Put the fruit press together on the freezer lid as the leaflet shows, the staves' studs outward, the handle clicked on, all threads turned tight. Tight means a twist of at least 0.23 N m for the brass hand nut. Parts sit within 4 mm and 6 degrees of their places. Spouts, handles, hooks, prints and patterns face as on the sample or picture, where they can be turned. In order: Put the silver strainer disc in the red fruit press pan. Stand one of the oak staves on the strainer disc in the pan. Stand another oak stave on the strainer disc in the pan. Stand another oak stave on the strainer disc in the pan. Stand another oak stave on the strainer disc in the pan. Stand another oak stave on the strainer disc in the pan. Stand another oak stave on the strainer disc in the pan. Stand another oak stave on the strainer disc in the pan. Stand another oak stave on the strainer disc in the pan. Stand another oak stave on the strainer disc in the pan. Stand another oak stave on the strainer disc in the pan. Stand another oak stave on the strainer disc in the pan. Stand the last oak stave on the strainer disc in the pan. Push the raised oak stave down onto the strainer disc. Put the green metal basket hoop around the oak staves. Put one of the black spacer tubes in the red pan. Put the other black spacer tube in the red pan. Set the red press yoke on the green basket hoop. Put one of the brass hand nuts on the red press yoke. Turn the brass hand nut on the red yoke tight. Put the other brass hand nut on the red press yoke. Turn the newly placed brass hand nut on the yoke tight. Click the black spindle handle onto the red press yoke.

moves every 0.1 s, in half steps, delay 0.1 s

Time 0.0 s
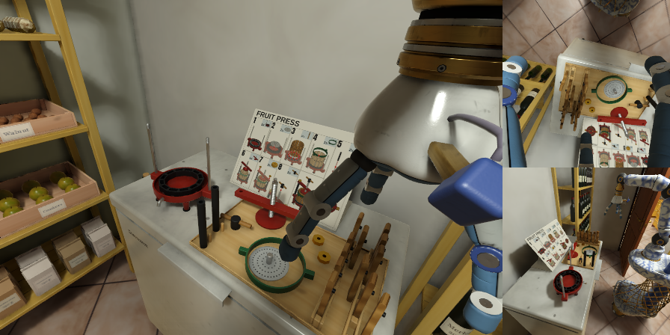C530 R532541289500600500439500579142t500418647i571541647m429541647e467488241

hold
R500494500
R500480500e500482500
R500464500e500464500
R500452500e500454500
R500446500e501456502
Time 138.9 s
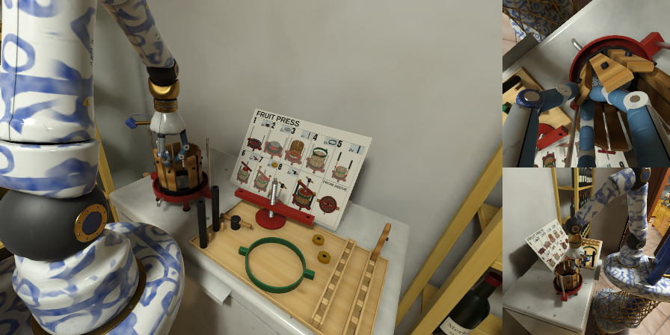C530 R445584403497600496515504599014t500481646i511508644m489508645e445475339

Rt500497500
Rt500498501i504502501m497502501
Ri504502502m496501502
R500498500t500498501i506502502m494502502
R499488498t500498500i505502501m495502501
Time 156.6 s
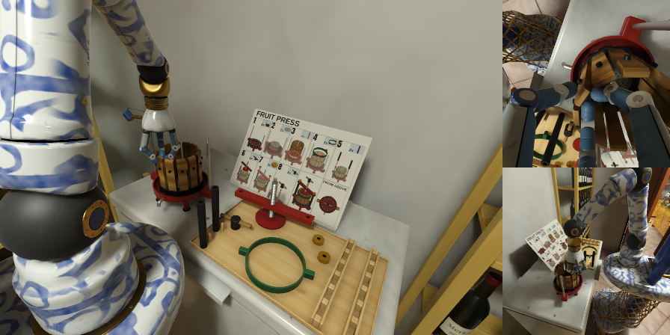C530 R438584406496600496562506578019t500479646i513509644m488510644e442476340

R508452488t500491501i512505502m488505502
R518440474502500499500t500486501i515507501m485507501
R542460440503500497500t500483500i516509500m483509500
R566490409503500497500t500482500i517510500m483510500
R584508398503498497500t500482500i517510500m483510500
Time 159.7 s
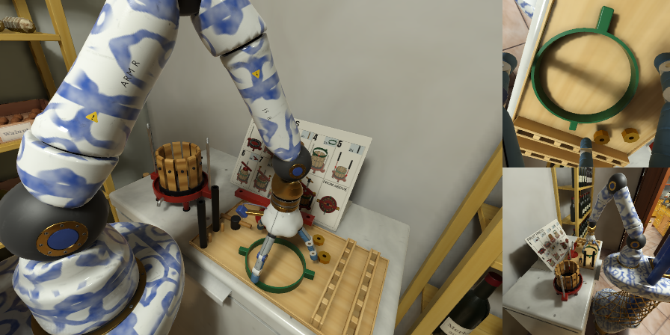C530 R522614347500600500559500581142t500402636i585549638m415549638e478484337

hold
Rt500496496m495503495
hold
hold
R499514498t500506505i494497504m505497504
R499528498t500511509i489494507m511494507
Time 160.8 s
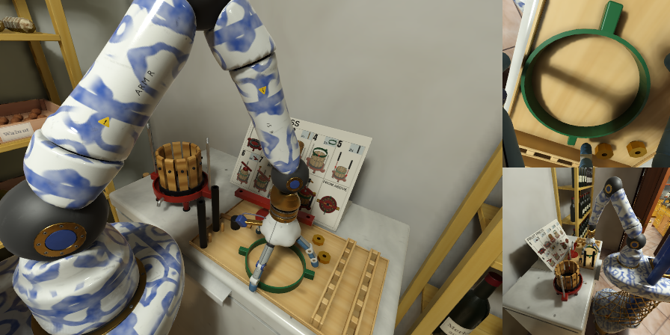C530 R522621347500600500558500581142t500409641i581547640m420546640e482488339

Rt500509505i490494506m511494505
Rt500509503i490494503m509495503
Rt500507502m503498502
Rt500498499i494496503m507496503
Rt500504501i486491505m517490505
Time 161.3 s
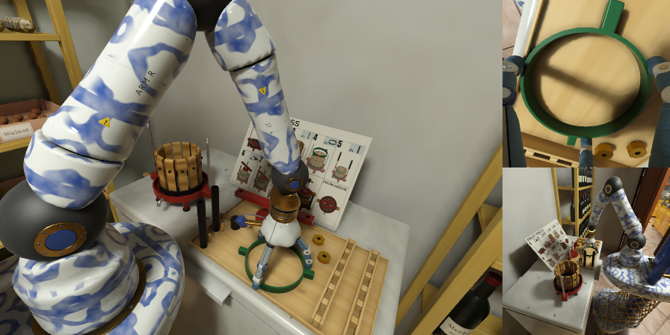C530 R522621347500600500559500581142t500418646i570541645m429541645e483488339

Rt500512503i477486507m527484506
Rt500516504i474486506m527485505
Rt500516505m525487505
R500494500t500516505
R500482500
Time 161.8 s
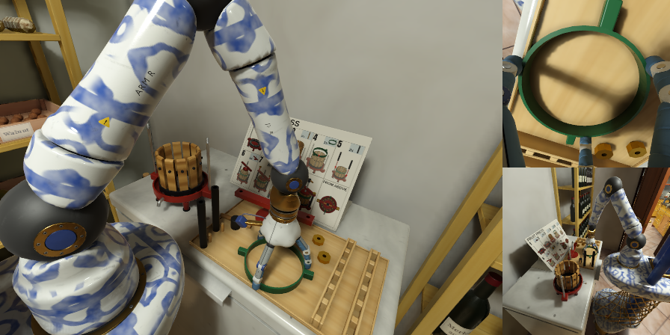C530 R522621347500600500559500581142t500416645i570539646m432538647e482487339

R500460500
R499432498
R500404500
R500382500t500517505i475487506m524486505
R500370500
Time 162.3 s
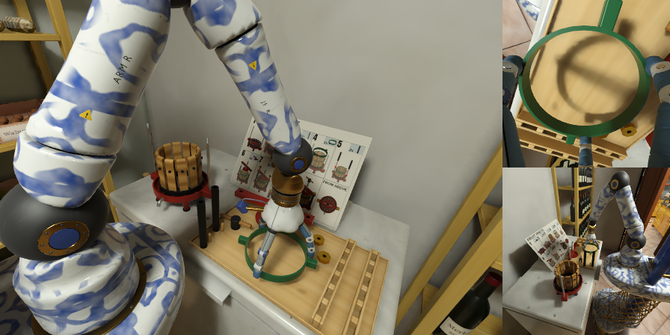C530 R522605347500600500559500581142t500416645i570539646m432538647e469478332

R498364501500498500500
R485368510498492501500
R461378527498480501500
R434404546498466501500i477487506m524486505
R410436561500454500500
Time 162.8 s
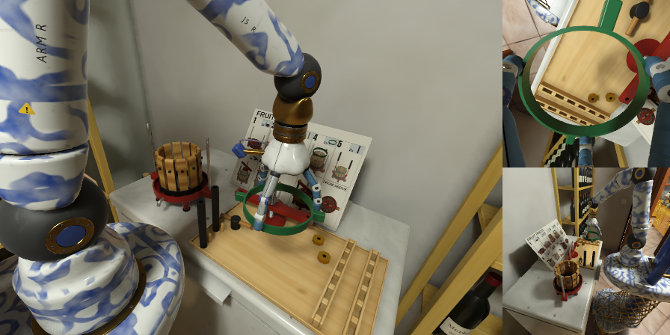C530 R516571351501600500550499586142t500416645i569539647m431538646e450470316

R396460571500446500500
R391470575501444502500
R388474578499442503500
R388476578499442503500
R390478582501442502500
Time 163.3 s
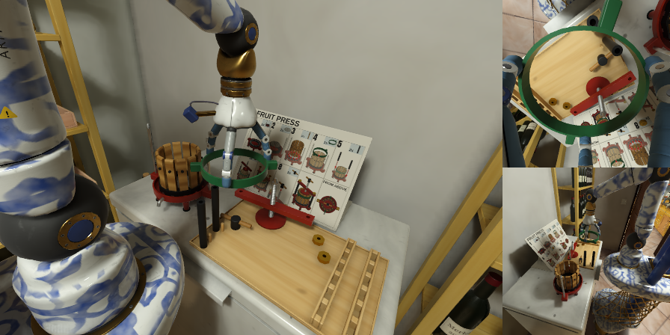C530 R489562369501600499504500600142t500416645i569539647m431538647e442469309

R393476585501444502500t500518505i478486505m523486505
R396476588501442502500
R401476595501442504500
R410478602501442504500
R419480609501444502500
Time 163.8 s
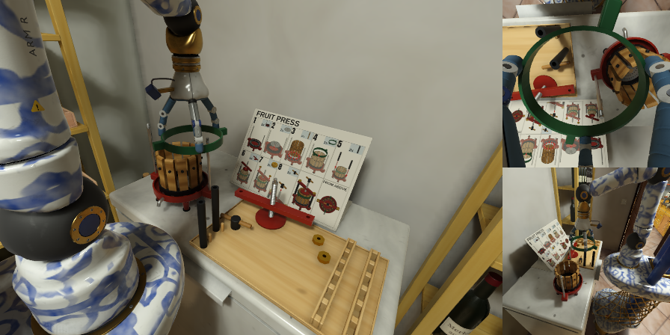C530 R462555392501600500454501589142t500416645i569539647m431538647e442470319

R430502609501448502500
R443538600503454501500
R460568577503466501500
R477582543503482501500e498520556
R491574516503492501500
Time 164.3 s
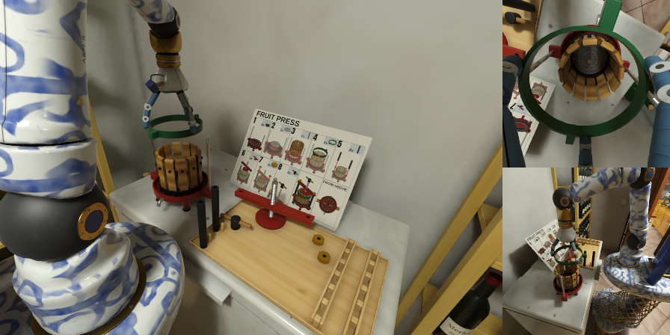C530 R448563416501600499423501564142t500416645i569539647m431538647e444476340

R499554503t500519505i479486505m522486505
R500530500
R500510500
hold
hold
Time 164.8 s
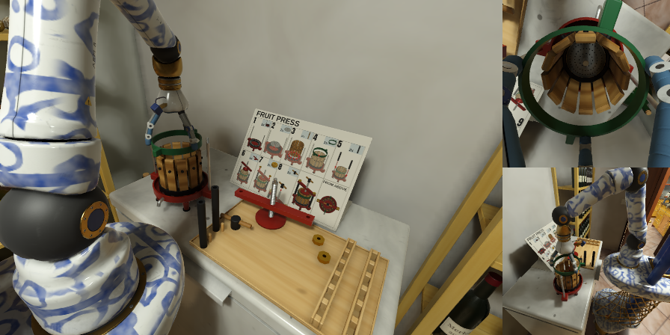C530 R447573417501600500422500562142t500416645i570539647m431538647e444477343

R501512502501500502500
R499524503
R499526503499500503500
R499524503i480486505m521485505
R500522500
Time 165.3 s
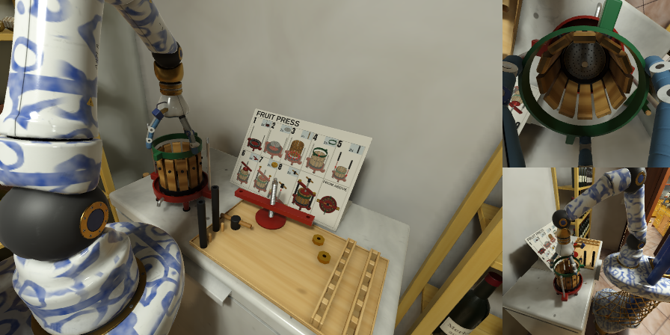C530 R447578418499600500422499562142t500416645i570539647m431538647e444478346

R500522500
R500524500
R500528500
R500528500
R500522500t500520506i481485505
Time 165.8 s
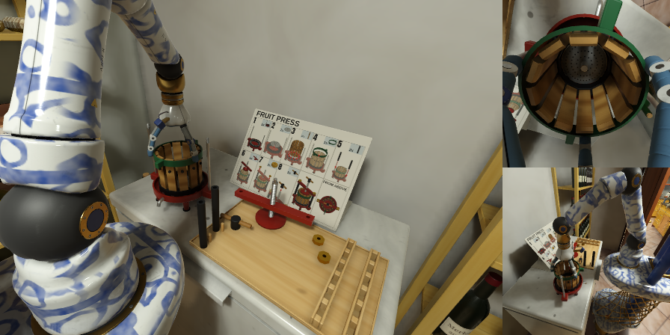C530 R447585418499600500422499562142t500416645i570539647m431538647e445480349

R500512500
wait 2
Rt500510503i491493503m510493503
Rt500501500i499500500m500500501
Rt500499500i501501500m499500500
Rt500499500i501501500m499501500
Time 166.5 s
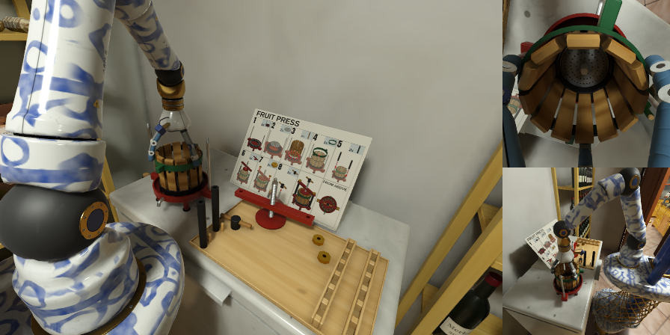C530 R447587418499600500422499562142t500414644i571540646m429539646e445480349

Rt500498500i502500500m499500500
Rt500498499i502501499m498501500
Rt500494496i506504496m492505496
Rt500496497m494505496
Rt500499499i504504497
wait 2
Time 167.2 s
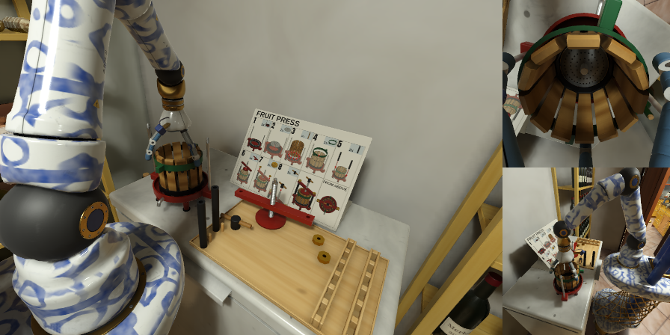C530 R447587418499600500422499562142t500409642i577544642m422544642e445480349

R500488500m500501500
R499474498m500501500
R499452498
R500436494t500504502i497499502m503498502
R493430470t500509504i492496504m508495504
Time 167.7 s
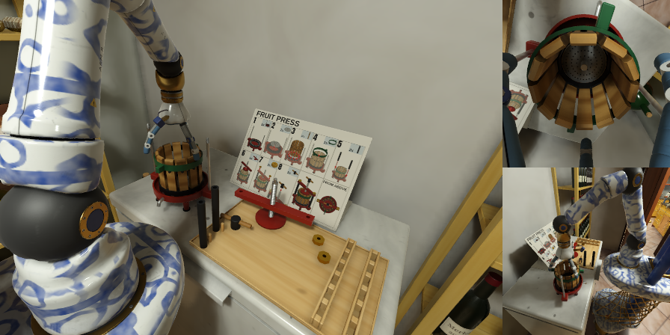C530 R447578418499600500422499562142t500410642i577545643m422545642e444478345

R486438441500498500500t500512504i489494504m511494504
R483464408i490494503m510494503
R492492388499498498500t500506501i492495501m508495501
R526508388499498498500i490494500m510494500
R564512402497496499500t500503500i490494500m511494500
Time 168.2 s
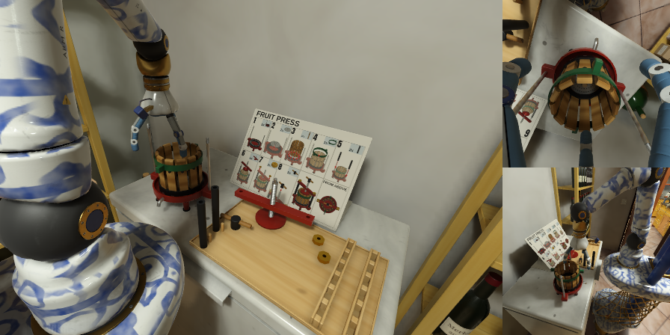C530 R446570395500600502421499561132t500423646i563536647m437536647e441470321

R597512423t500506500i490494500m511494500
R612512441498498501500t500510500i490494500m511494500
R617512452497498499500t500510500i490494500m511494500
R612516458497496499500t500510500i490494500m511494500
R590530466t500509500i490494500m511494500
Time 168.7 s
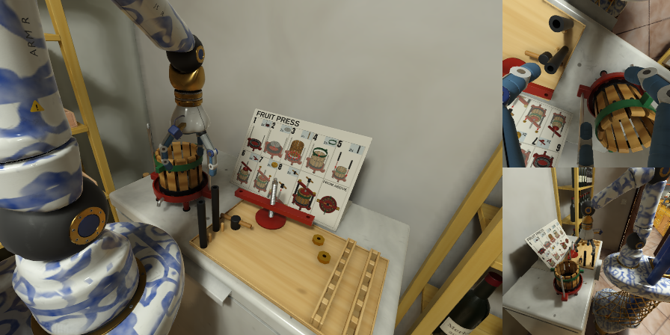C530 R473574379499600501419499559099t500436647i548527647m454527646e443470315

R560544478t500509500i490494500m511494500
R532542488t500509500i490494500m510494500
R511530496t500510500i490494500m510494500
R504516499t500510500i490494500m509495500
Rt500510500i495498500m504497500
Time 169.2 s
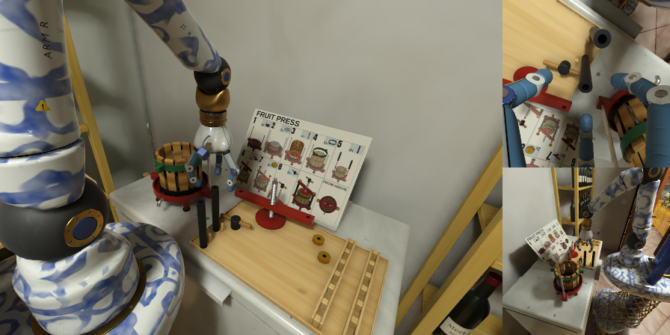C530 R481582376499600500419500558067t500450647i533519647m468518647e447470321

Rt500512500i495498500m503498500
Rt500512500
Rt500501500m502499500
Rt500504499i492495498m508495498
R500500500t500501500i500499500m501500500
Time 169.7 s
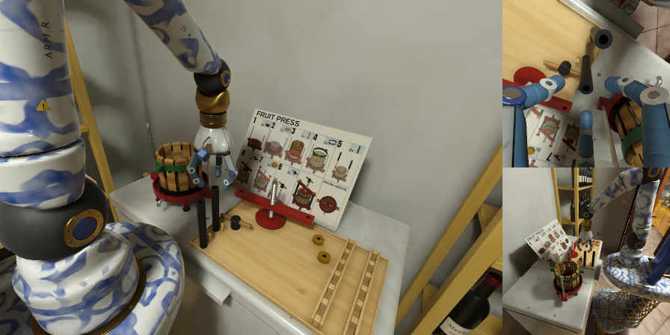C530 R482582376500600500419500558052t500461647i528516646m472516646e447470321

R500510500t500505500i501500500m499501500
R500524500t500505501i502501501m498502501
R500532500t500510500i496498500m504498500
R501534502t500512500i490495500m510494500
R501524502t500513500i490494500m510494500
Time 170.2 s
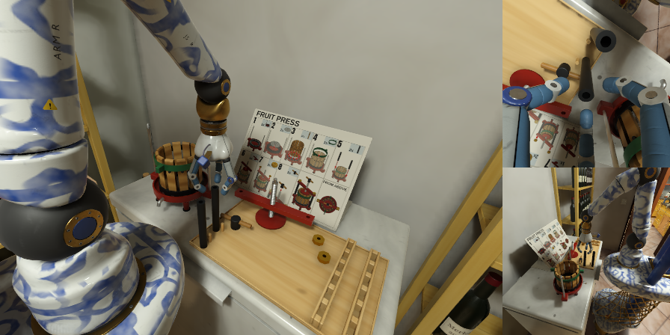C530 R482588376500600500419500558039t500473647i524514647m476514646e449471325

Rt500512500i490494500m510494500
Rt500509500i492495500m508495500
Rt500505498i493496497m507496497
Rt500503500i498499500m502499500
Rt500505498i494497497m505497497
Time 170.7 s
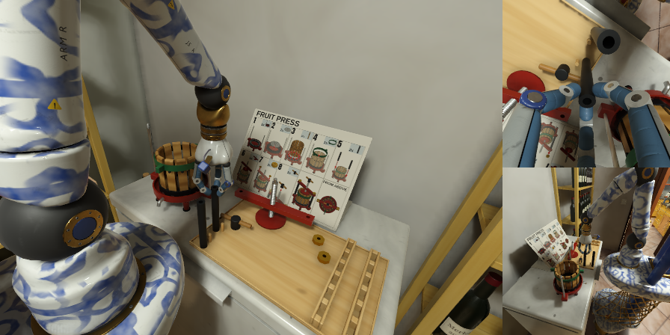C530 R482590376500600500419500558017t500484646i515508646m486508646e449471326

Rt500512495i486492493m513493493
Rt500517491i479487487m521488487
Rt500517491i479487486m521488487
hold
hold
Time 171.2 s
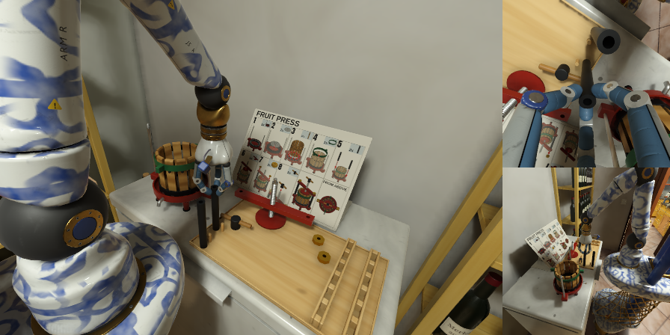C530 R482590376500600500419500558013t500486646i513508646m487507646e449471326

R500488500
R499472498m520489488
R499448498
R498426501
R497400503
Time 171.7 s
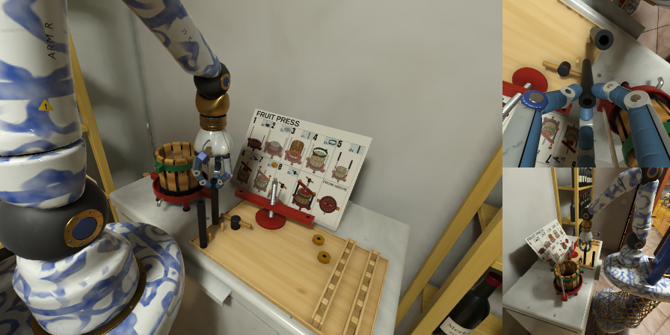C530 R481579376500600500419500558013t500486646i513508646m487507646e446470319

R491384510
R473382525500500500500
R451390542
R433410559
R418428573
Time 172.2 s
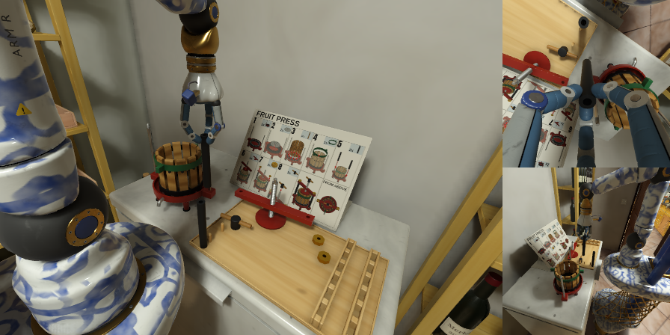C530 R472551384501600501419500559013t500486646i513508646m487507646e441469310

R410440580
R409446581500502500500
R408448579
R408446579
R409446581
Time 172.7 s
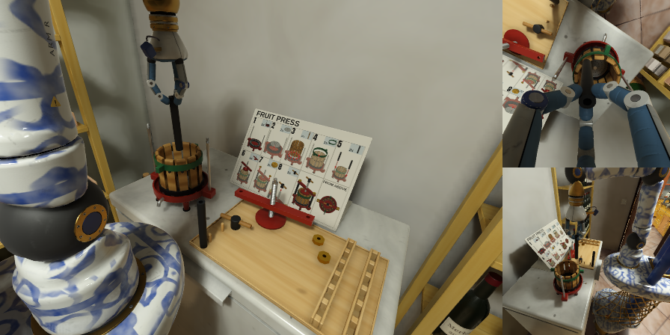C530 R448536405501600500420501559013t500486646i513508646m487507646e442471324

R409446581501502502500
R410448580
R413454575e478534589
R426476564e473534576
R442500551
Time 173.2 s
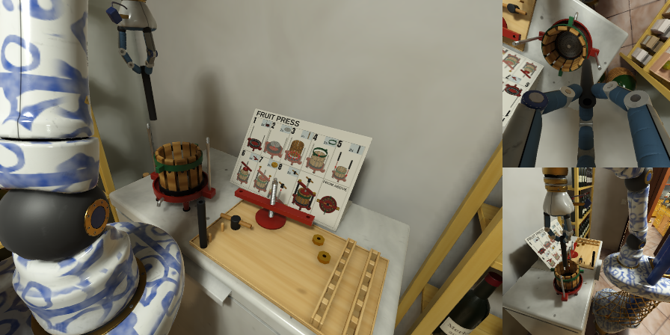C530 R426524425501600500420501560013t500486646i513508646m487507646e438478346

R469518531
R489524511
R498516501
R500504500503502501500
hold
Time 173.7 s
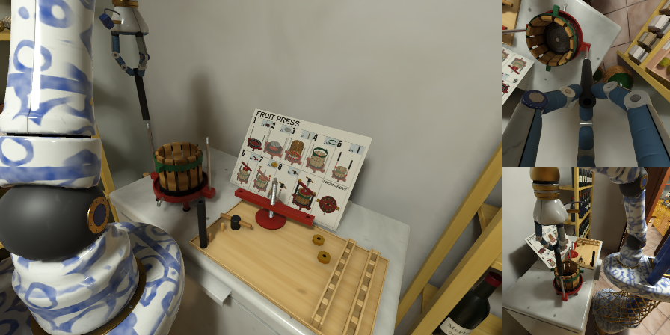C530 R421527429501600500420500561013t500486646i513508646m487507646e436480350

R502498499i479488487m520490488
hold
hold
R502506499498500501500
R504514500
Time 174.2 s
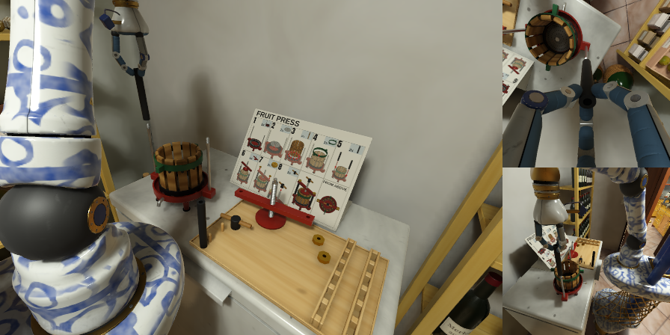C530 R422528429500600500421500561013t500486646i513508646m487507646e436480350

R503518501
R502518499
R500518500
R500520500
R500536500498500501500
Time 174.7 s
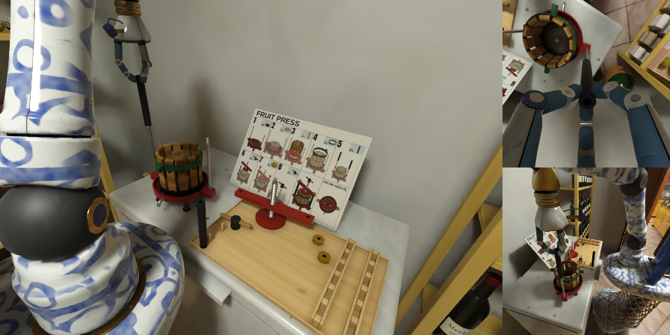C530 R422533429500600500421500561013t500486646i513508646m487508646e437480349

R500556500
R500574500
R500584500
R502588499
R502588499
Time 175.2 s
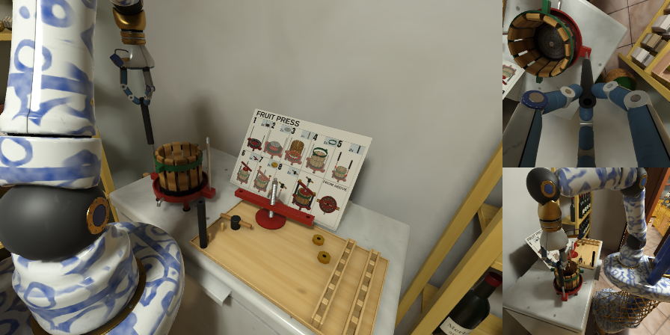C530 R422553429500600499421501561013t500486646i513508646m487508646e437480350

R500588500
R499586498
R500570500
R500554500
R500538500
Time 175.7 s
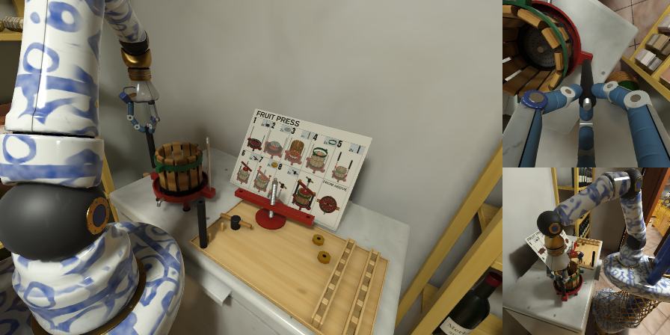C530 R422573429500600499421501561013t500486646i513508646m487508646e437483354

R500526500
hold
R501502497
hold
R500500500
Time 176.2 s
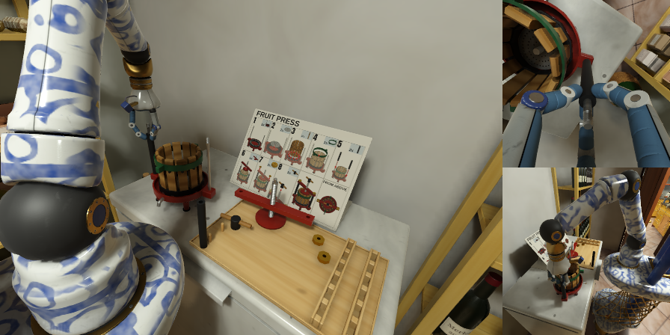C530 R422576429500600499421500561013t500486646i513508646m487508646e438483355

Rt500512494i484491491m516493492
Rt500504498i494497497m505497497
R500498500t500499500i501500500m499500500
Rt500499500i501501500m499500500
Rt500498500i501501500m499501500
Rt500498500i502501500m498501500
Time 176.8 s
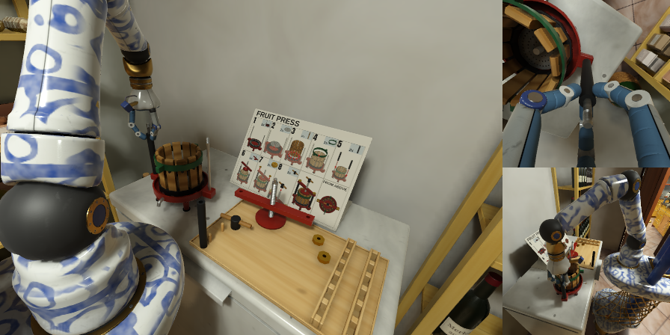C530 R422576429500600499421500561018t500484647i515509647m485509646e437483355

Rt500494500i505503500m495503500
Rt500491500i507504500m492504500
Rm494503500
Rm496502500
R500498500t500498500
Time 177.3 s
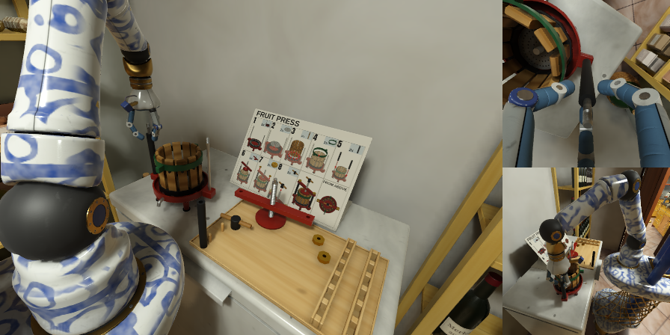C530 R422576429500600499421500561035t500475646i522513647m478512646e437483355

R500488500t500498500m499501500
R500472500t500499500
R500444500i501500500
R504424494
R523424470
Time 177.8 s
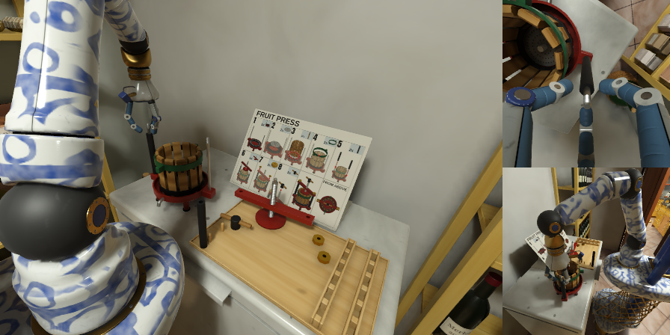C530 R422566428500600499421500561037t500473647i523513647m477513646e438481352

R543438443500498500500
R564474419
R577508403500498500500
R584526394
R584530394
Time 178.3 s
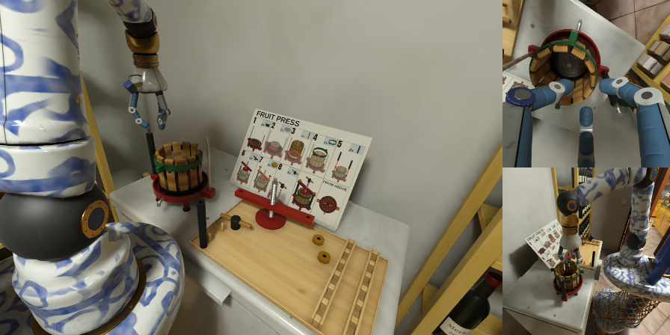C530 R439561407499600500420499560037t500473647i523513647m477513646e441472330

R582530395499498498500
R582530395
R584530394
R583530396
R582530395497498499500
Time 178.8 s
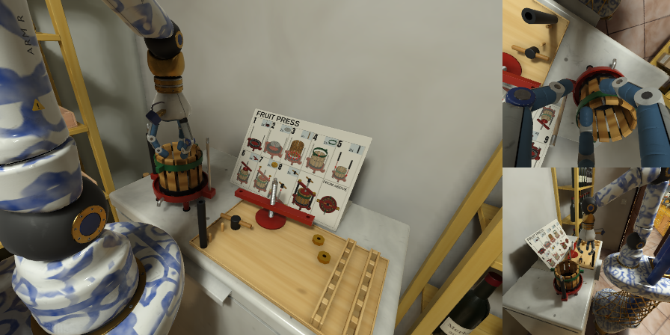C530 R461569379500600501419499559037t500473647i523513647m477513646e440469309

R580530400
R564542420
R545552445
R524548472499498498500
R508534488
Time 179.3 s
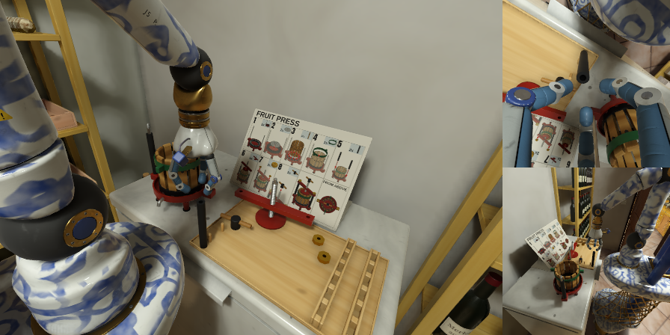C530 R475580361499600501419499558037t500473647i523513647m477513646e440469305

R501518497499500498500
hold
hold
hold
R500514500
R500528500t500503500i497499500m502499500
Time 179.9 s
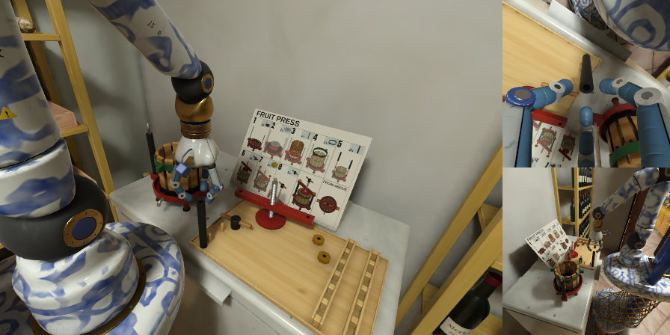C530 R475582361500600501418500558037t500473647i523513647m477513646e441469307

R500534500t500508500i492496500m507496500
R499532498t500512500i489494500m510494500
R499520498t500512500i489494500m510494500
Rt500503499i496498498m503498499
Rt500507496i490494494m509495495
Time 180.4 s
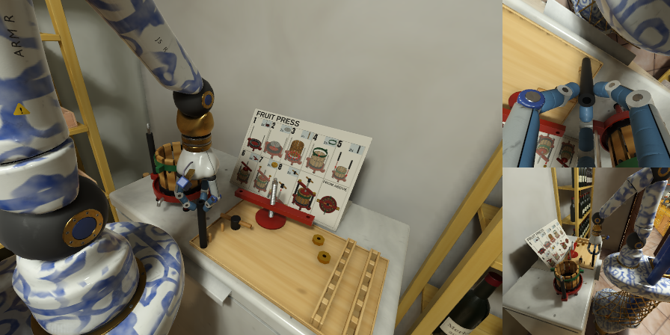C530 R475589360500600500419500558016t500485647i514508647m485508647e443469312

Rt500512493i484490489m516491490
Rt500516492i481489488m519489488
hold
Ri481490489m519489488
Rm520489488
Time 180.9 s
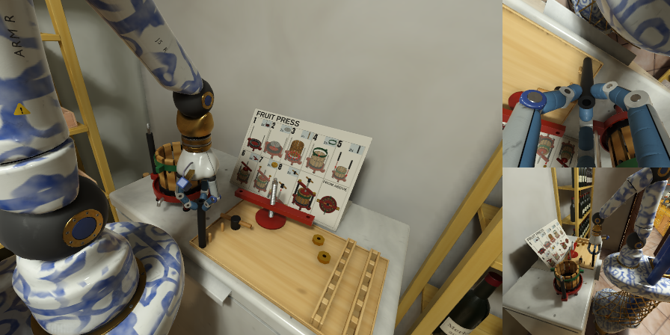C530 R475590360500600501419500558014t500486645i513507645m486508646e443469312

R500498500i481490488
R500490500
R500476500
R500452500
R501430502
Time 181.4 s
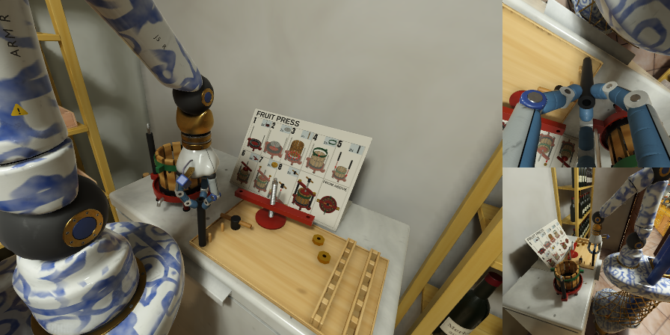C530 R475586360500600501419500558013t500486645i513507645m486508646e441469308

R499408515
R497394533
R498394556498502501500
R496402576
R496406587
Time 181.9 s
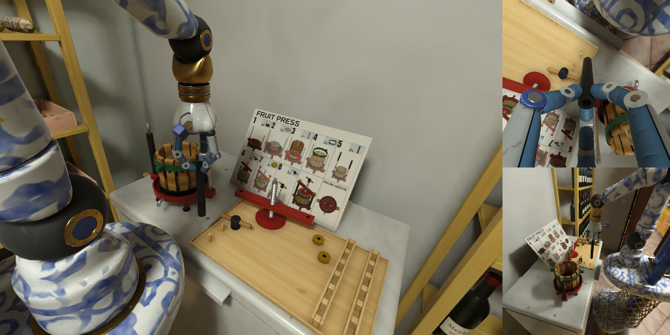C530 R475561369501600500419500559013t500486645i513507645m486508646e438469303

R496406587500502500500m520488487
R495404585
R494404588501502502500
R496408587i480491489
R497416582
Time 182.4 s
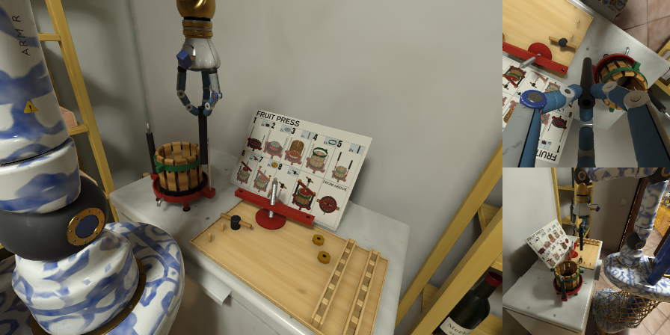C530 R474535392500600500420500560013t500486645i513507645m486508645e443470318

R497442572
R496472559500502500500
R499500537
R499516515
hold
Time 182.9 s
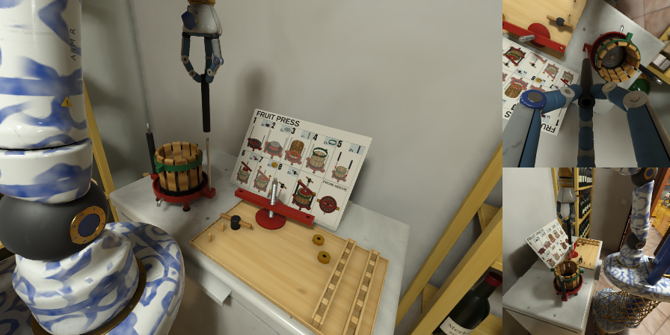C530 R473526406500600499420501561013t500486645i512507646m486508646e447472330

R500504500
hold
hold
R501508497502500499500
R500514496504500500500
